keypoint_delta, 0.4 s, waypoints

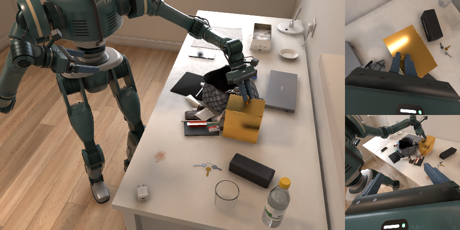R -288 576 926, 73 45 52, 57 0 -82, 110. L 303 813 1033, 31 81 -49, -87 4 -49, 14. Camera 987, 0 66 75, 100 0 0

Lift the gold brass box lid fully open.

R500500500 L478474474539505533528492524
